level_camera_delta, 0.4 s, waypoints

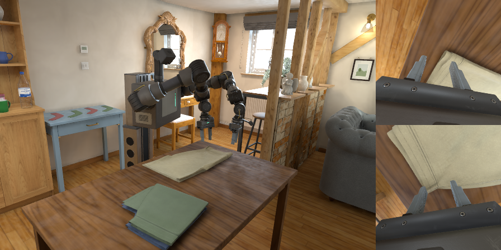R 136 525 1506, 9 98 -15, -80 -2 -59, 52. L 309 526 1474, -9 99 -9, -41 -12 -90, 52. Base. Camera 612, 1 28 96, 100 -3 0

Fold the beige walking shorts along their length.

R518519528495475509500 L466518461502533502503 B500500500
